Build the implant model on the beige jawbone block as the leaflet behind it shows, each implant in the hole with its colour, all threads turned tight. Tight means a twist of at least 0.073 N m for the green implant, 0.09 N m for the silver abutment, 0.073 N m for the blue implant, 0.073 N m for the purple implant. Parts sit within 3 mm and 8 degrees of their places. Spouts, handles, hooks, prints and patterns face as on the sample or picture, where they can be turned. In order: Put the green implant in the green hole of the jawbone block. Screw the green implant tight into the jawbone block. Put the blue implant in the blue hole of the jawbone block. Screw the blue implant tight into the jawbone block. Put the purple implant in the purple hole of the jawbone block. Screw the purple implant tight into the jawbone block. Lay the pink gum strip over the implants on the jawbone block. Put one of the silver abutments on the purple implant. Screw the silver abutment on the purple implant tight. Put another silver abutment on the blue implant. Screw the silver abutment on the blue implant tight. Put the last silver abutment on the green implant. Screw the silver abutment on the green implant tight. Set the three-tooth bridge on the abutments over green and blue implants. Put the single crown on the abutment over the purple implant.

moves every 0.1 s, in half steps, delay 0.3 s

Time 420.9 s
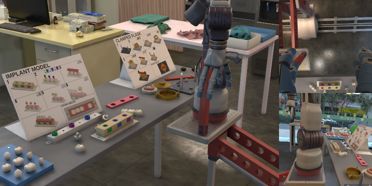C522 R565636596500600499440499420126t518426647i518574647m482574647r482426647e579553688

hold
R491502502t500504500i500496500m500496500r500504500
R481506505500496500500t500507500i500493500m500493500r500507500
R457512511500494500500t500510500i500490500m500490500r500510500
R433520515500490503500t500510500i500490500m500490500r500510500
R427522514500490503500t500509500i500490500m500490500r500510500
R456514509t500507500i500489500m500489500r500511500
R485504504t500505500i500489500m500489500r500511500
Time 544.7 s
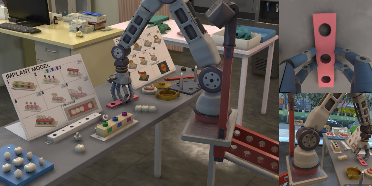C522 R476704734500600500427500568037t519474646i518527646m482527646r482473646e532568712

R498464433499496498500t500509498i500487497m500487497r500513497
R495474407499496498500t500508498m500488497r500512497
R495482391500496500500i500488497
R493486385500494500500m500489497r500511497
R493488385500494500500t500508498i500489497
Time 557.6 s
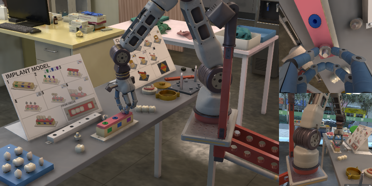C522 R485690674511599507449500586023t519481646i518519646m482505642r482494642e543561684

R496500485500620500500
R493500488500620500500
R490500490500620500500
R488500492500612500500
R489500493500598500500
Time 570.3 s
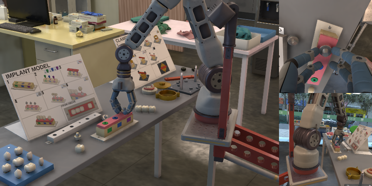C522 R480690668495599487593500463024t518480647i518520647m482513644r482487645e547559687

R493500511501600502500t501521491
R494500512500598500500
R497500512500598500500
R500500513500600500500
R503500513503602500500
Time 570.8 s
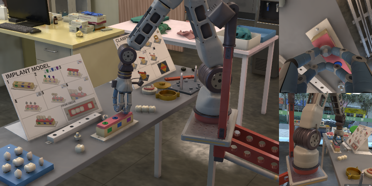C522 R477690671487599496530500405023t519481646i518520646m482505641r482495641e549559687

R503500513503604500500
R507500512501608502500
R509500511500612500500
R510500510500614500500
R512500506500616500500
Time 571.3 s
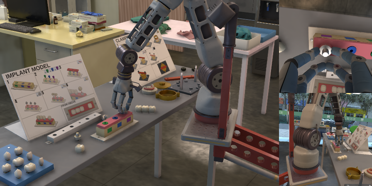C522 R478690675489599508443500418023t519481646i518520646m482505641r482495641e548559685

R514500504503618500500
R514500502503618500500
R513500497500618500500
R513500494500618500500i501470486
R511500491500620500500
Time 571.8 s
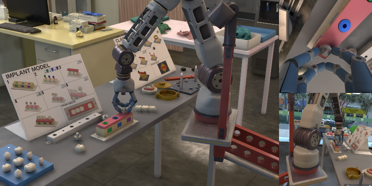C522 R482690676501599514400500507023t519481647i518519646m482505641r482495641e545560684

R508500488501620502500
R507500487501618502500
R504500486500618500500t499523490i501470486
R500500484500618500500i501470486
R496500485500618500500i502470486
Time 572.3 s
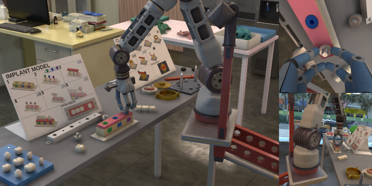C522 R485690674512599506457500590023t519480647i518519646m482505641r482495641e543561684

R494500487500618500500i502470486
R493500488500614500500i502470486
R493500491500598500500i501470486
R492500493500578500500i501470486
R493500495500556500500i501470486
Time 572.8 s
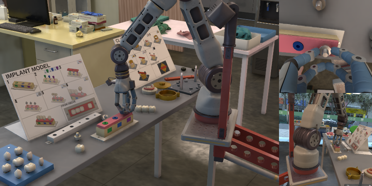C522 R485690670512599492557500582023t518481647i518519646m482505641r482495641e543561686

R495500497500542500500i501470486
R496500498501536502500i501469486
R494500499502536499500i501469486
R494500499500536500500
R494500499500532500500
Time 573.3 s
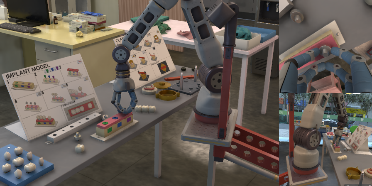C522 R483690668505599487593500537023t518481647i518519647m482505641r482495641e544560687

hold
hold
R500498500500500500500t501520491i501471487m500486493r500514493
Rt500509497i500486496m500494498r500506498
R500498500t499500500i500500501m500500501r500501500
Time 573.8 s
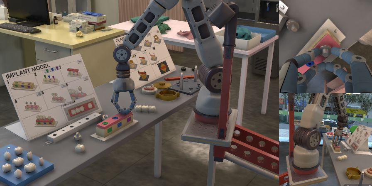C522 R482690668502599486599500514023t518481646i518520647m482505641r482495641e545560687

Rt500499500i500501500m500501500r500499500
R500498500
Rt500500499i500500499m500500499r500499499
Rt500499499i500501499m500501499r500499499
Rt500495499i500505499m500507501r500493501
Rt501494500m500513503r500487503
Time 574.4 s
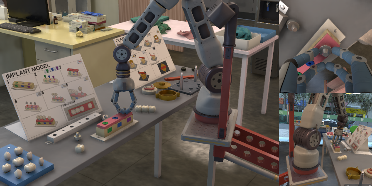C522 R482690668502599486599500514027t518479647i518522647m482507642r482493642e545560687

Rt501496501i500503500m500514504r500486504
Rt501500500m500512503r500489503
R500496500500502500500t500501500i500499500m500507502r500493502
R500492500500494500500m500504501
R507490502500452500500
R511492504500406500500
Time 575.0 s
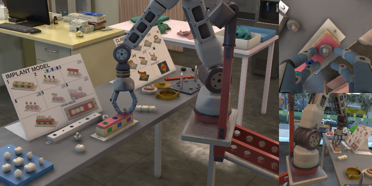C522 R482689668502599486599500514037t518474647i518526647m482521645r482479645e546560687

R513496507500382500500m500501500
R512498511500376500500r500499500
R510500513500376500500
R507500515499376498500
R502500516499376498500
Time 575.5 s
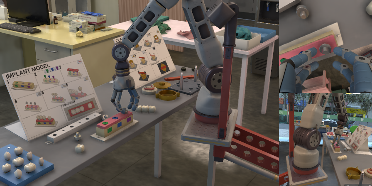C522 R484688669509599490577500563036t518474646i518526647m482525646r482476646e545560687

R498500517497376500500
R495500517498378501500
R491500515500378500500
R489502512500376500500
R486508508500380500500t500501500i500498500m500499500r500501500
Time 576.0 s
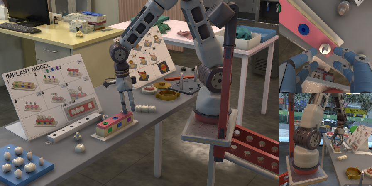C522 R485688673514599503476500597036t518474646i518526647m482525646r482475646e544560685

R489510506500404500500t500505500i500495500m500496500r500504500
R492512503500434500500t500508500m500492500r500508500
Rt500504500i500495500m500496500r500506500
R500504500500498500500t500499500i500495500m500496500
R502502499500518500500i500499500m500496500r500504500
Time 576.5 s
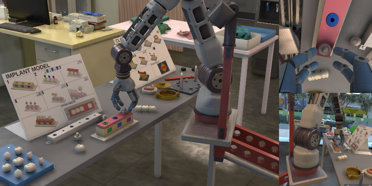C522 R482689676504599513404500529033t518476646i518524647m482524646r482476646e545560684

R503502500500530500500t500509497i500490496m500490497r500509497
R504500499500536500500t500518494i500480492m500480492r500519492
R504500499500536500500t500523491i500472487m500475487r500525487
R503500498500536500500m500481490r500519490
R503500498500536500500t500522491i500471487r500515493
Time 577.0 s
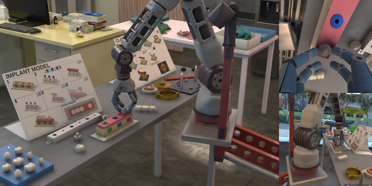C522 R482690676503599513404500527026t518478646i518520647m482516646r482484646e545560684

R503500498500536500500m500486493
R503500498500534500500
R502500499500526500500t501522491
R502500499500518500500
R500500500500512500500
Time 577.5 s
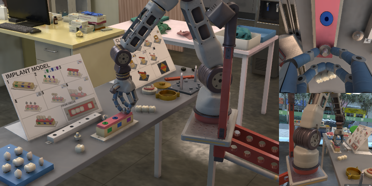C522 R484690676508599511417500556023t517480646i518519646m482505641r482495641e544561684

R500500500500496500500
hold
hold
hold
hold
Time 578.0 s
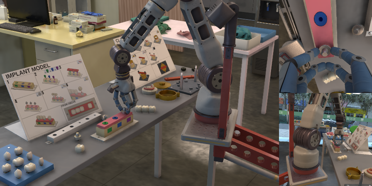C522 R484690675509599510425500566023t518480646i518519646m482506642r482495642e543561684

R500500500500510500500
R502500499500518500500
R502500499500522500500
R502500499500520500500
R500500497500514500500
hold
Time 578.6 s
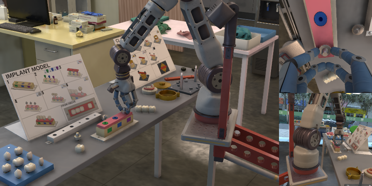C522 R484690675510599510428500569023t518480646i518519646m482506642r482495642e543561684

R500500500
hold
R500500500500502500500
R500500500500510500500
R502500499500518500500i499471487
R500500497500522500500i499472487
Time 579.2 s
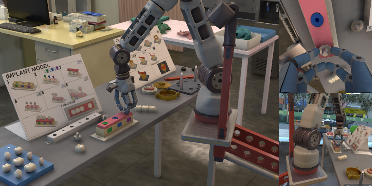C522 R484690675511599509434500575023t517481646i518519646m482506642r482495642e543561684

R500500497500522500500i498472487
R502500499500516500500i498472487
R500500500i498472487
Ri498472487
Ri498472487
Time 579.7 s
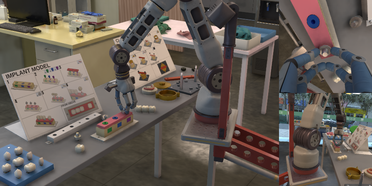C522 R485690674512599507446501584022t516481646i518519646m482506642r482495642e543561684

Rt502517494i498478492m500489495r500511495
Rt501506498i499492497m500496498r500504498
R500498500t500499500i500501500m500501500r500499500
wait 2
Rt500500499i500501500m500501500r500499500
Rt500498500i500503500m500502500r500498500
R500494500t501494500i500506500m500510502r500490502
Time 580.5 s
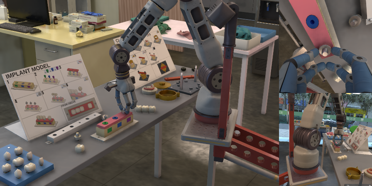C522 R485689674512599507447501585026t516479647i518521646m482508642r482493642e543561685

R500488500t502494500m500513503r500486503
R500476500t502497500i500503500m500513503r500486503
R497466500500498500500t501501500m500510503r500490503
R492464496500492500500i500499500r500494502
R481470489498480501500t500499500i500501500m500505501r500494501
R462484474497458502500m500504500
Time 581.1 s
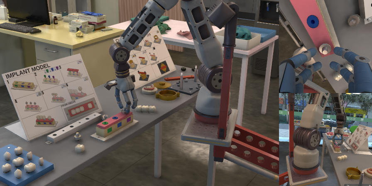C522 R485687674512599507447501585038t518473647i518526646m482519645r482481645e545560685

R442498462494436502500m500503500
R423512451494420502500i500501500
R412518444495410504500
R406520437495404504500
R405520435498402504500
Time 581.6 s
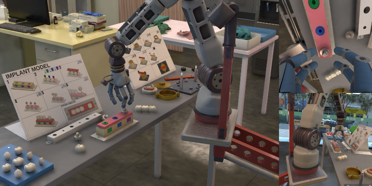C522 R477681670508599508425501567039t518472647i518527646m482527646r482473646e544560683

R407520434499404506500
R407520431501404504500
R408520430502406503500
R415522432505410503500
R432524444505426503500
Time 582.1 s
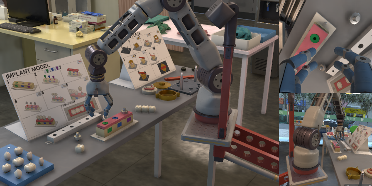C522 R453686654499600509401500488039t518472647i518527646m482527646r482472646e528570674

R449526459504446502500
R470522475502468503500
R487516490501486502500
R498508497
hold
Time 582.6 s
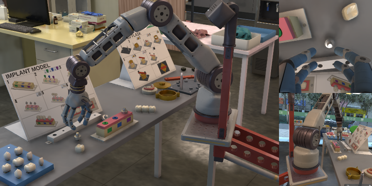C522 R433692639491599509433500426039t518472647i518527646m482527646r482472646e515583664

hold
hold
R501504502
R503508500498500501500
R503518500
R502524499
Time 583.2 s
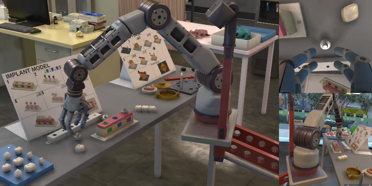C522 R431694637489599509437500422039t518472647i518527646m482527646r482472646e513584663

R500530500
R500528500t500502500i500498500m500499500r500501500
R500522500t500505500i500495500m500495500r500505500
R500514500t500509500i500492500m500492500r500508500
Rt500510500i500490500m500489500r500511500
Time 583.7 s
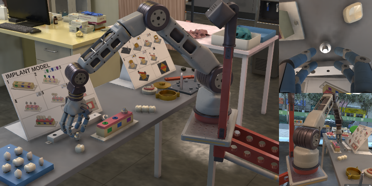C522 R431699637489599508437500422039t518472647i518527646m482527646r482472646e512586663

Rt500503499i500495499m500495499r500505499
Rt500509497i500486495m500488496r500512496
Rt501516493i500475489m500480491r500520491
Rt501520491i500471487m500477489r500524489
Ri500473488r500516492
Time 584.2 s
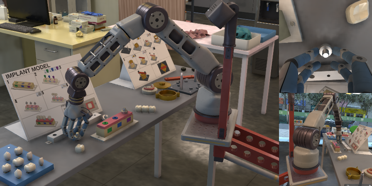C522 R431702637489599508437499422026t518480647i518522647m482518646r482482646e511587662

R500492500t500522491i500470487m500486494r500514494
R500480500
R500462500
R501448502500498500500
R511444507499486498500
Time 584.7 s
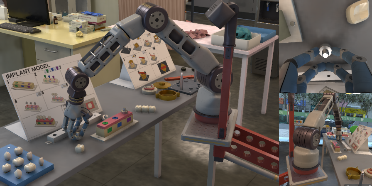C522 R431702637489599508437500422023t519481646i518520646m482505641r482494641e511587662

R521448514500470497500
R540460524499448496500
R555474530499430496500
R568486538499416496500
R575490540498408497500
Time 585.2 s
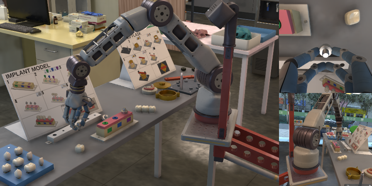C522 R433690639489599507446500416023t519481646i518520646m482505642r482494642e517581665

R580492543498406497500m500486492r500514492
R582492542497406500500i501469485
R578496540498410501500
R571498538498418504500i501469486
R556504529498436504500
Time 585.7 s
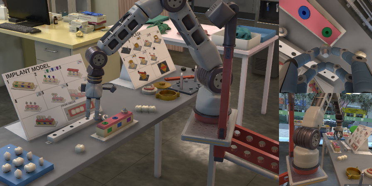C522 R451685648489599497517499401023t519481646i518520646m482505642r482494642e531568675

R540506522500456503500
R520510509500478500500
R508508504500492500500i501469486
Ri501469486
R500502500i501469486
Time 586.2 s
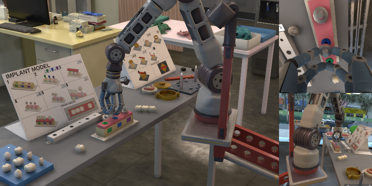C522 R468686656490599490572500431023t519481646i518520646m482505642r482495642e543561682

Ri502469486
Ri502469486
Ri502469486
R500500500i502469486
R500504500498500501500i502469486
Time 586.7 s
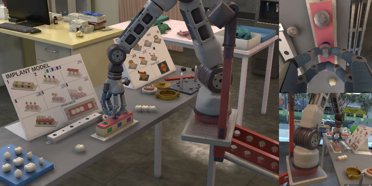C522 R469687656490599489575500434023t519481646i518520646m482505642r482495642e542561682

R500508500497500502500i502469486
R500512500i502469486
R502512499i502469486
R500510500500502500500i502469486
R498504501500512500500i502469486
R497502502500526500500i502469486
R497502505501554502500i502469486
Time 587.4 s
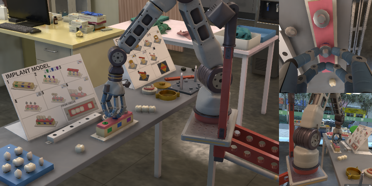C522 R469689656489599488575500434023t519481646i518520646m482505642r482495642e541562682

R495502509501580502500i502469486
R494502512500592500500i502469486
R497502512500594500500i503469486
R498502514501596502500i503469486
R500502513501598502500i503469486
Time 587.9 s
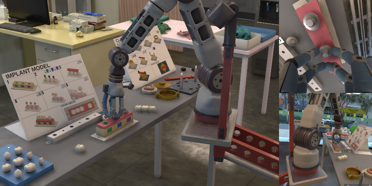C522 R468689657485599493546501411023t519481646i518520646m482505642r482495642e542562681

R503502513500602500500i503469486
R506502513502606499500i503469486
R507500512502612499500i503469486
R510500513503616500500i503469486
R513500510501620502500i503469486
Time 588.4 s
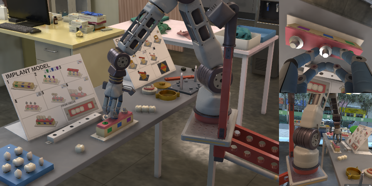C522 R468689661485599506462500408023t519481646i518520646m482505642r482495642e542562679

R515500506501624502500i503469486
R515500503500626500500t499521491i503469485
R514500499502624499500i503469485
R515500496502624499500i503469486
R513500494502624499500i503470486
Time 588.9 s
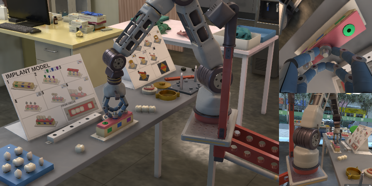C522 R471690664498599516401500487023t519481646i518520646m482505642r482495642e538564677

R511500491500624500500i503470486
R508500488500624500500i503470486
R506500485500626500500i503470486
R503500485502626499500i503470486
R499500486502624499500i503470486
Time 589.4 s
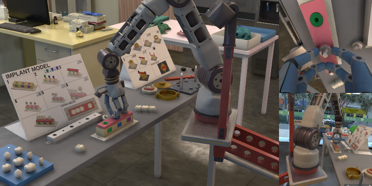C522 R475690662514599508444501583023t518480646i518519646m482505642r482495642e535565678

R496500485500624500500i503470486
R493502488500626500500i503470486
R491502489500620500500i503470486
R491500492502604499500i503470486
R491500495500580500500t500513495i502481493m500492496r500508496
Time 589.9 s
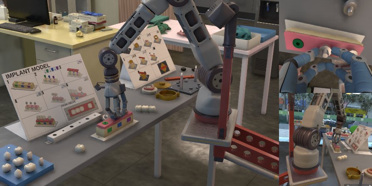C522 R475690657514599491550501587023t518481646i518519646m482505642r482495642e535565681

R495500497500548500500t500502499i500497499m500498499r500502499
R499498498500524500500t500499500i500501500m500501500r500499500
hold
R500500500t500499500m500501500r500499500
Ri500501500
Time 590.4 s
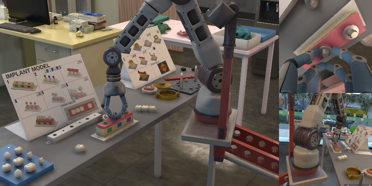C522 R473690655503599484597501523024t517480647i518520646m482506642r482494642e538563682

Rt500497500i500504500m500503500r500497500
Rt501494499i500507499m500512502r500488502
Rt501495500i500505500m500515503r500486503
Rt501498500i500502500m500513503r500487503
R501496502500482500500t500502500i500499500m500509502r500491502
R507488502500440500500t500502500
